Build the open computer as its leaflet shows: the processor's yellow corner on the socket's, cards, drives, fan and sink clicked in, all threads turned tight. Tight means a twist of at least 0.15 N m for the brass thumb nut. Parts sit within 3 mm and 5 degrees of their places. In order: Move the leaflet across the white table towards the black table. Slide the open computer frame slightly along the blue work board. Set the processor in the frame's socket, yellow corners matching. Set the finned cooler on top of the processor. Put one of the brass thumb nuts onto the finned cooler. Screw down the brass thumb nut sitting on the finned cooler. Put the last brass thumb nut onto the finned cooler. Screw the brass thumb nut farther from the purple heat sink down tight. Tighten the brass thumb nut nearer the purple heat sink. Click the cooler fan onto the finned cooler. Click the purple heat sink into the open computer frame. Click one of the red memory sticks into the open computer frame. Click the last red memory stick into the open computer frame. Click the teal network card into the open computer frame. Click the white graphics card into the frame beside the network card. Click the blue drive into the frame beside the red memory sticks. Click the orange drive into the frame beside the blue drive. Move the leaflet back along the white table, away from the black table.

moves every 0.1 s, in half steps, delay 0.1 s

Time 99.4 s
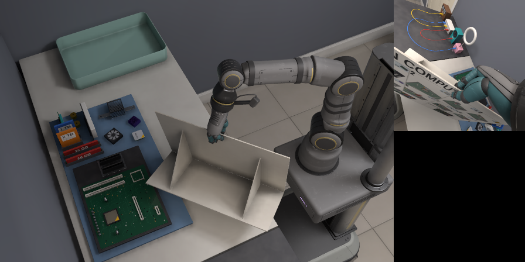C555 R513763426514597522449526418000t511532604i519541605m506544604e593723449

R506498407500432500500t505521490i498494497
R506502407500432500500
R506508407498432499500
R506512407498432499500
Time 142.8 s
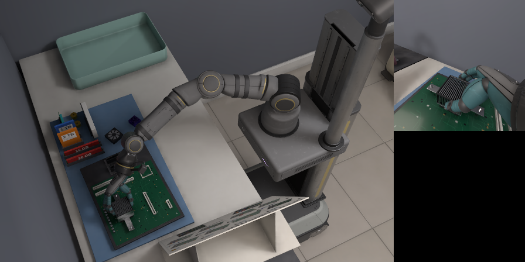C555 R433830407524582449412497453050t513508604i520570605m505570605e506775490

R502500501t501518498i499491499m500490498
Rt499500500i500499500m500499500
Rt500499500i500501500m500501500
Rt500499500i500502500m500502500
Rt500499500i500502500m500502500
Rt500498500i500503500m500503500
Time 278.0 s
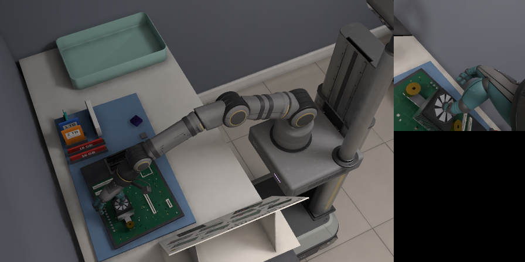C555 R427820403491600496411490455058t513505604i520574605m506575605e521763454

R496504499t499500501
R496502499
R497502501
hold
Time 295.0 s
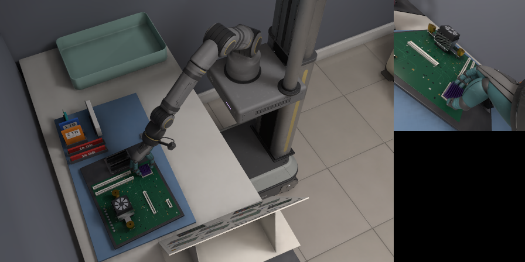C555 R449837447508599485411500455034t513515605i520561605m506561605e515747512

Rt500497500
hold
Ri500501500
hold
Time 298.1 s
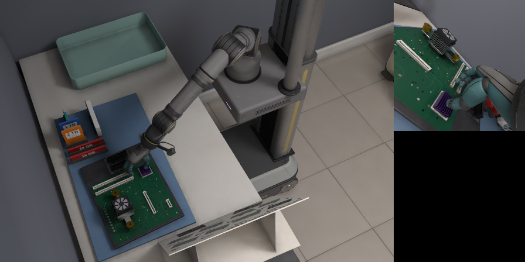C555 R445833445497600492411494455039t513515605i520567605m506567605e520748509

R521520514488498481500t500497500
R512524507t500497500
R504518501t500497500
R501512503498500499500
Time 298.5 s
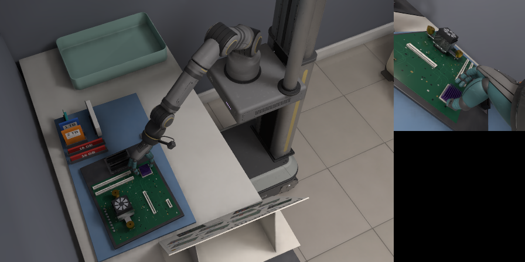C555 R449835447507599486411500455041t513513605i520567605m506567605e515747512

R499504502
hold
hold
Rt500503500i500497500m500497500
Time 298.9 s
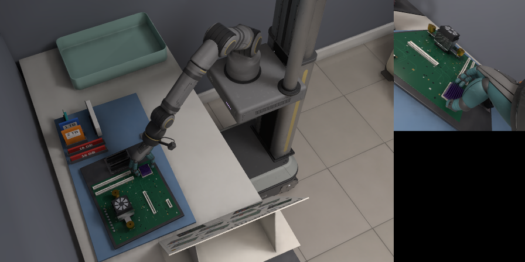C555 R449837447507599485411500455042t513512605i520567605m506567605e515747512

Rt500505500i500495500m500495500
Rt500505500i500495500m500495500
Rt500505500i500494500m500495500
Rt500499500i500494500m500495500
Rt500499500i500494500m500495500
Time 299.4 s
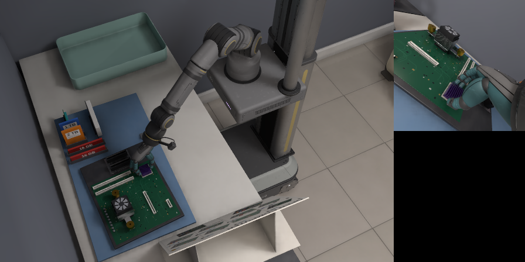C555 R449837447507599485411500455032t513516605i520560606m506561605e515747512

Rt500504499i500498499m500499499
Rt501511498i499497499m499498499
Rt501516497i499495498m499496498
Ri499493498m499494498
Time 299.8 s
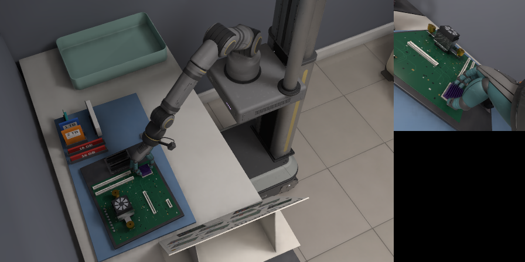C555 R449837447507599485411500455031t513516604i520559605m506560605e515747512

Rm500493498
R497496501t501514497
hold
hold
R499496502
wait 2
Rt501511498i499495499m500495498
Rt500504500i500498500m500498500
Rt500499500i500501500m500501500
Rt500499500i500501500m500502500
Rt500498500i500502500m500502500
R499498502t500498500i500502500m500503500
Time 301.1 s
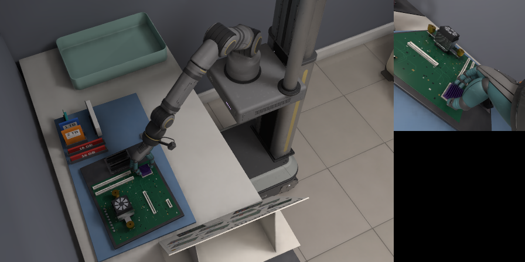C555 R449836447507599485411500455033t512515605i520560605m506561605e515747512

Rt500496500i500505500m500505500
Rt500497500i500505500
Rt500499500m500503500
hold
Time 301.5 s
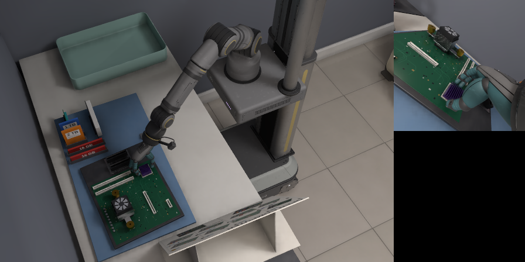C555 R449836447507599485411500455042t512512605i520566605m506566605e515747512

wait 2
R497494501
R494470504502494501500
R485444507507486505500
R460436517519462511500
R433448527530438522500
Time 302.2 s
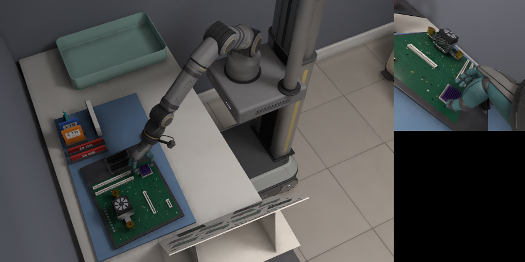C555 R448833447507599486412500453042t512512605i520566605m506566605e515745514

R412468536538420531500
R406482542537412539500
R405488544530410545500
R406492547525408547500
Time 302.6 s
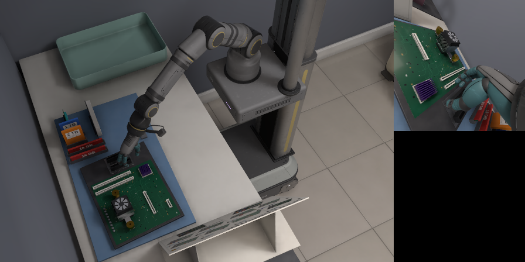C555 R436826452494600505436500423042t512512605i520566605m506566605e505746521

R406494549520408552500
R406496549514408554500
R405496551506408555500
R408496549500412553500
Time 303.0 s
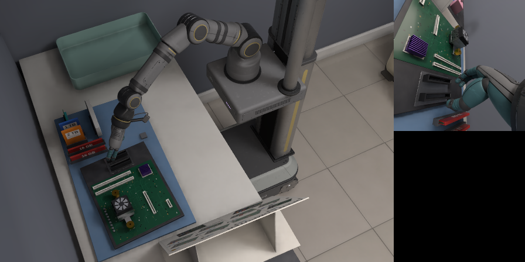C555 R420825459464593507482500402042t512512605i520566605m506566605e492752533

R411500546493422549500
R422508540489434541500
R439518527492454529500
R460524515493472519500
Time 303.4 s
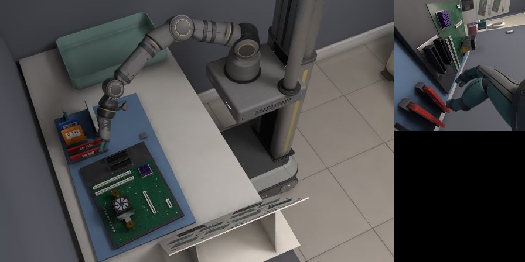C555 R404825466441578481531500405042t512512605i520566605m506566605e479771549

R481518506
R493510502
hold
hold
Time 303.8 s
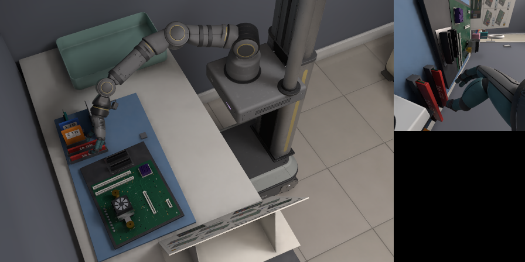C555 R400828467438574474539500408042t512512605i520566605m506566605e477775550

hold
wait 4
Rt500507500i500494500m500494500
Rt500512500i500489500m500488500
Rt500504500i500499500m500498500
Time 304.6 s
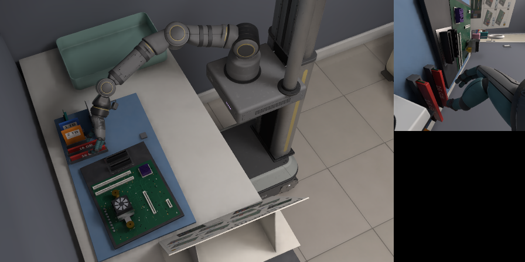C555 R400828467438574474539500408035t512515605i520563605m506563606e477775549

Rt501509498i499496499m499496498
Rt500503500i500495500m500496500
Rt500503500i500497500m500497500
Rt501507498i500496499m500496499
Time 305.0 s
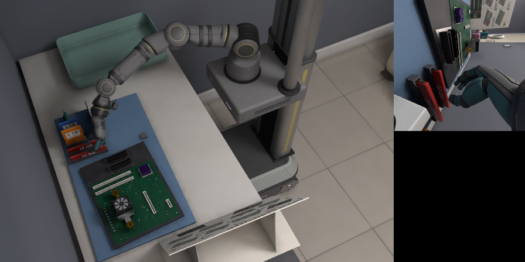C555 R400828467438574474539500408021t513523604i520557605m505557605e477775549

Rt500499500i500499500m500499500
Rt500504499i500497500m500497500
Rt499498501i500500501m500500501
Rt500502500i500499500m500499500
Rt501508498i499496499m500496499
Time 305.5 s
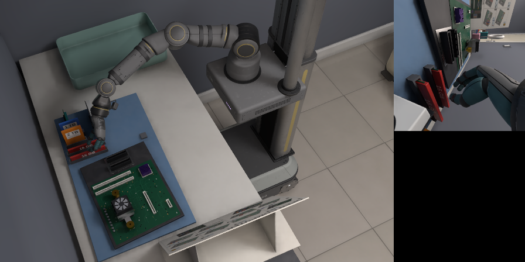C555 R400828467438574474539500408016t513526604i520554605m505554605e477775549

Rt500499501i500499500m500500501
Ri500501500m500501500
R496510499
R488532493t500497500m500501500
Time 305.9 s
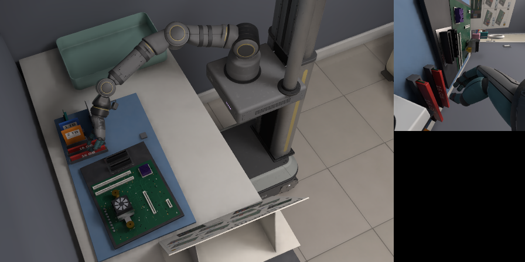C555 R400828467438574474539500408015t513526605i520554605m505554605e477776549

R483548489
R482550491
R488538493
hold
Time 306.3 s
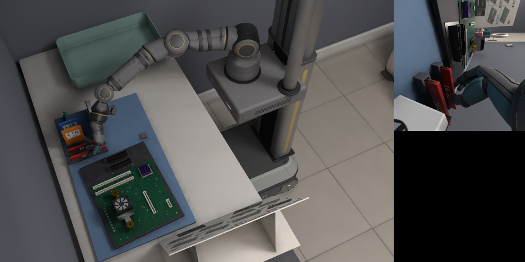C555 R397836466438574474539500408017t513524604i520554605m506554605e477783545

hold
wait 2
Rt500503500i500498500m500497500
Rt500505500i500496500m500495500
Rm500495500
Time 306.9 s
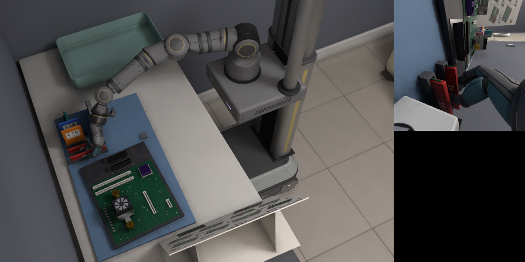C555 R397837466438574474539500408017t513525604i520554605m506554605e477784544

Rt500504500i500496500m500495500
Rt500504500i500496500m500495500
Rt500504500i500496500m500494500
Rt500499500i500495500m500496500
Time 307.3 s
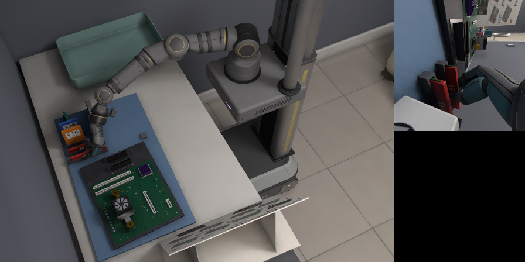C555 R397837466438574474539500408006t513530605i520548605m506547606e477784544

Ri500495500m500500499
Ri500495500
Rt500509498i499499499m499495498
Rt501516495i499497497m499492497
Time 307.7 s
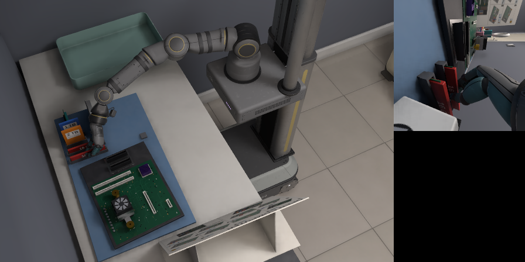C555 R397837465438574474539500408005t513527605i520545606m506546605e477784544

Rt501516495i499496497
R500494500i499495498
R503468499
R507438492m499492496
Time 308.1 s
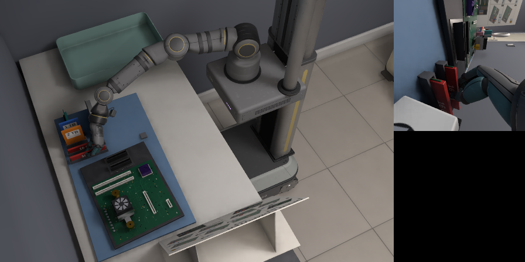C555 R397837466438574474539500408002t513530605i520545605m505545605e477783544

R533420463500496500500
R565424428500494500500t502515495
R593452397500490500500i498494497
R604482383500490500500
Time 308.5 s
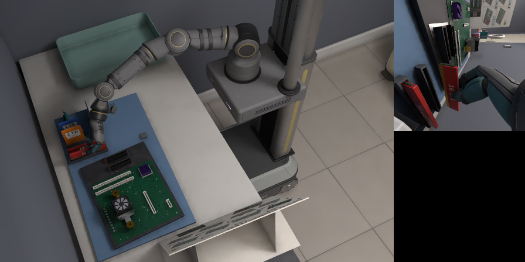C555 R403825459439574473541500409002t513530605i520546605m504545605e479774543

R599508391500492500500t501515494m500492496
R585522407500494500500i499493497
R559528436500496500500t501516494
R535530462
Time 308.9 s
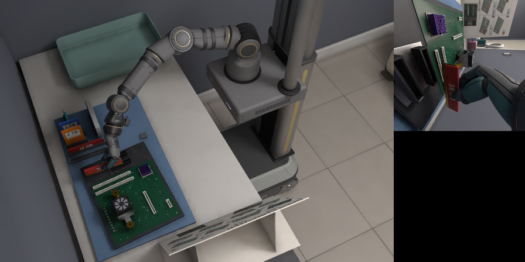C555 R417826443440574471544500410002t513531604i520546605m504544605e481771538

R517524483m500491495
R506512496498498499500
hold
R499500502
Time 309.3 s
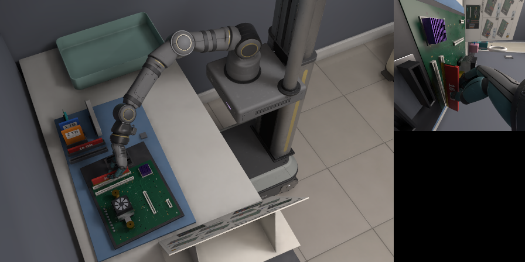C555 R421830438440574470545500411002t513531604i520546605m505544605e481772535

hold
hold
hold
hold
hold
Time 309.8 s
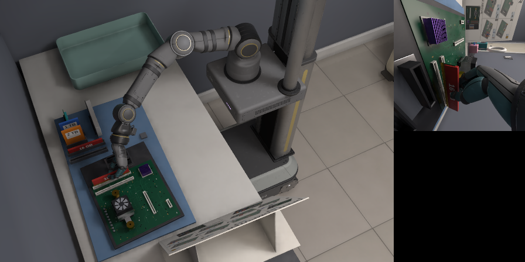C555 R421830438441574469546500411002t513531604i520546605m505544605e481773535

R499500502501496503500
R500500500502492505500
R499502502501490509500
R499502502499490508500
R499504502500494506500
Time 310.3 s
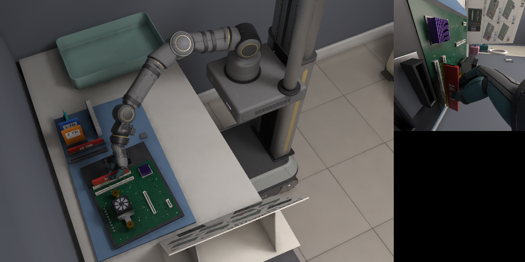C555 R421830438440573467549502413002t513531604i520546605m505544605e481773535

R499508502
R500512500
R500514500
R499510502
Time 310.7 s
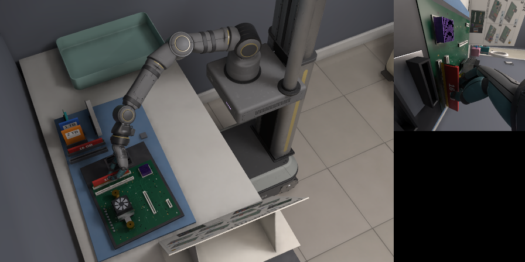C555 R421832438439572466551503414002t513531604i520546605m505544605e480775535

hold
R499506502500498500500
hold
hold
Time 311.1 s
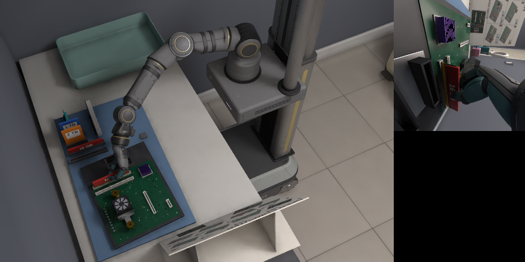C555 R421832438439571466551503414002t513530604i520545605m505544605e480775536

hold
R500504500
R501504498
R499504502
R499504504
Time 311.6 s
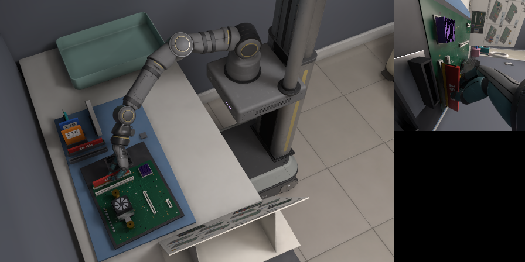C555 R421832438439571465552503414002t513530604i520545605m505544605e480775535

R496502505t500516494m499490495
R497500501
R500500500
R501500498
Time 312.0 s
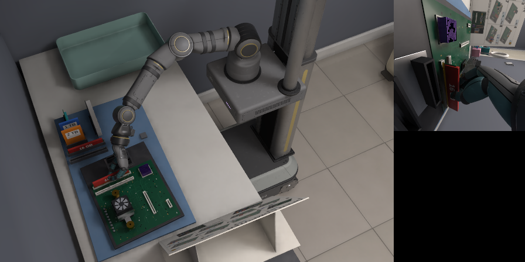C555 R421833438439571466552503414002t513530604i520546605m504544605e480776536

hold
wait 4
Rt502528487i497488495m499484491
R499502502t506541473i495480489m498478484
R499506502t507544467i495478487m498476481
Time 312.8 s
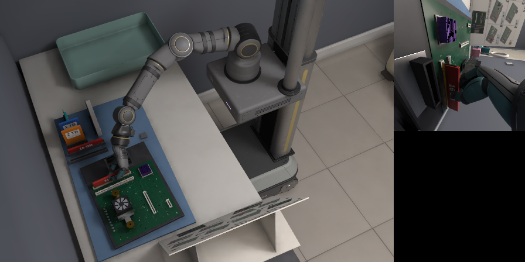C555 R421833438439571466552503414001t512531604i520545605m505544605e480776535

R499512502t507544467
R499518502i495478487
R500524500
R500528500
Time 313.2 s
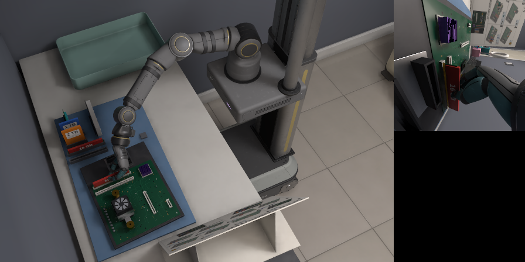C555 R421833438439571465551503414000t512532604i519545604m505544605e480776536

R498530499
R497530501t510544467m498477484
hold
hold
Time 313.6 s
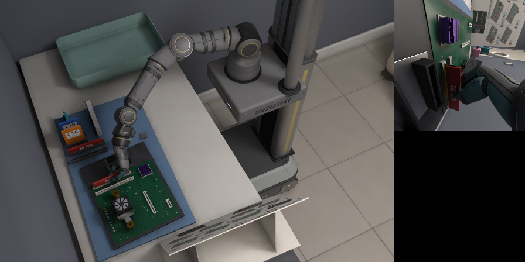C555 R422834438438570465551502414000t510532604i519545604m505545605e480777536

R497514501
R497500501
R497496501
R497494501
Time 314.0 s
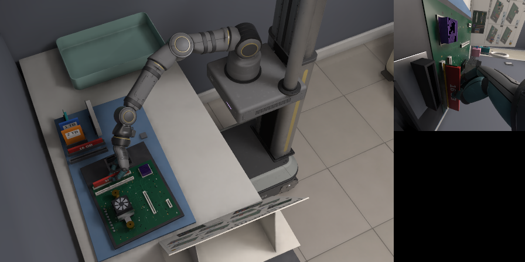C555 R422833438438571465551503414000t512532604i519545605m505545605e480776536

hold
hold
hold
hold
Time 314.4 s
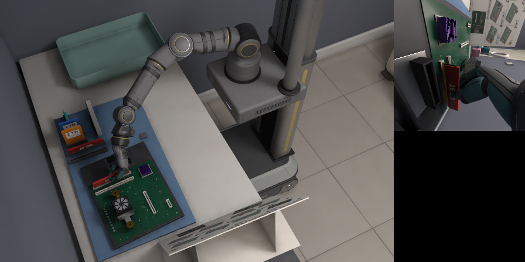C555 R421833438439571466552503414000t513532604i519545605m505545605e480776536

Rt507542470i495479488m498477484
Rt505537476i496482490m498480487
Rt504531483i497485493m498483490
Rt503527487i497488495m499486492
R499498502t502524489i499489495m499487493
R499496502t502522491i500489496m499488494
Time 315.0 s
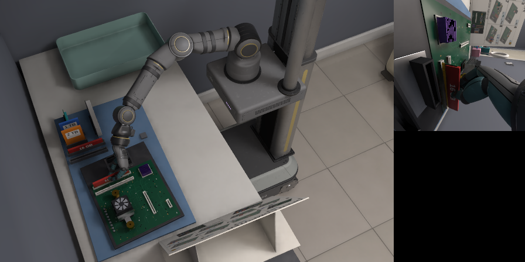C555 R421833438439571466552503414001t512532604i518546605m505545606e480776536

Rt501520491i499491496m500489494
Rt501520492
Rt501519493i498492497m502490495
Rt501519493
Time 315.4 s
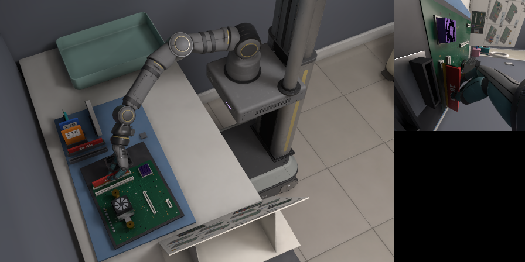C555 R421832438439571466552503414001t511530605i520545605m501544605e480775536

Ri499493497m503491495
Rt501518493
hold
Rt500518493m501492496
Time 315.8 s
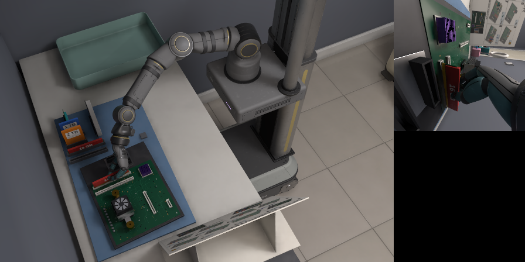C555 R421832438439571466552503414002t512530605i520545605m504544606e480775536

R500498500
R500496500t499517493
hold
R499496502
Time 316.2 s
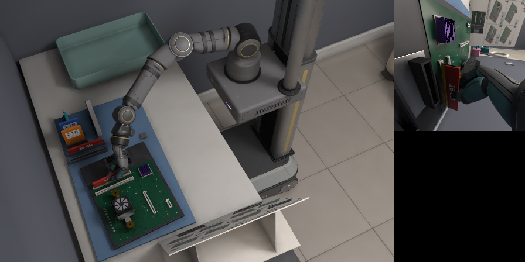C555 R421832438439571466552503414002t512531605i520545605m505545606e480775536

hold
hold
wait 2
R499496502
hold
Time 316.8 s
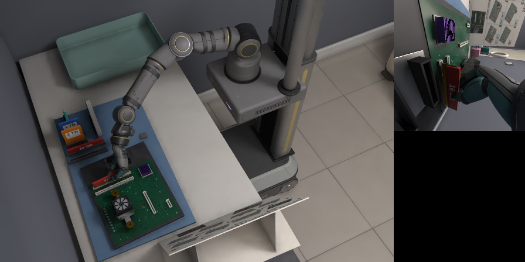C555 R421832438439571466552503414002t512531604i520545605m505545606e480775536

hold
hold
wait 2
R501496503
hold
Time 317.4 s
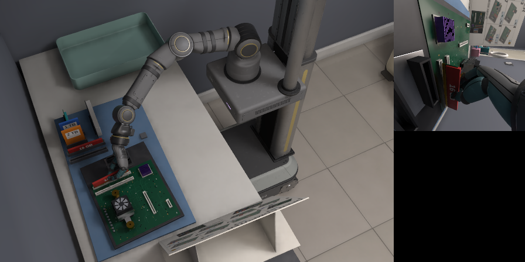C555 R421832438439571466552503414002t512531604i520545605m505545606e480775536

hold
hold
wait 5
R500496500
R500492500
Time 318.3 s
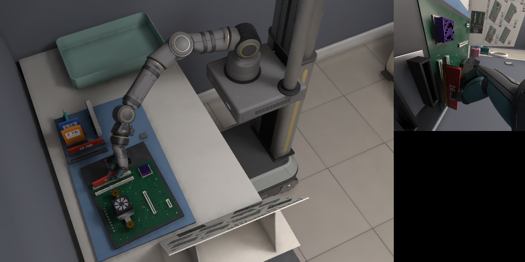C555 R421831438439571466552503414002t512531604i520545605m505545606e480775536

R502486501
hold
R501492503
hold
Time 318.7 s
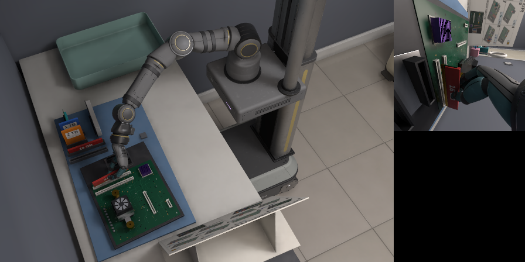C555 R421830438439571466552503414002t511531604i520545605m505545606e481774536

R499498502
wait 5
R499500502496502501500
R501502503489504500500
R501504503485506499500
R501504503485508501500
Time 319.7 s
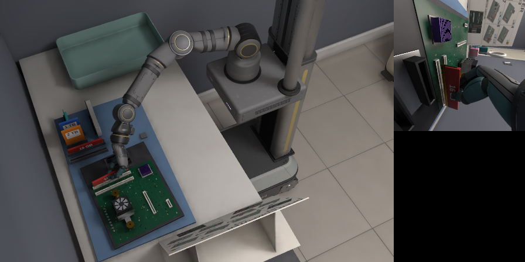C555 R421830438438570464551500414002t511531604i520545605m505545606e480774538

R501504503487506500500
R499506502491504501500
R499510502494502500500
R499516502
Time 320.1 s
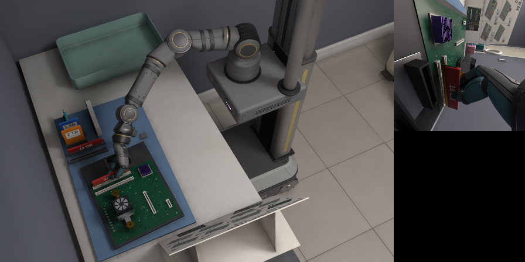C555 R421831438437568462548495412002t511531604i520545605m505545606e479776540

hold
hold
R499502502
hold
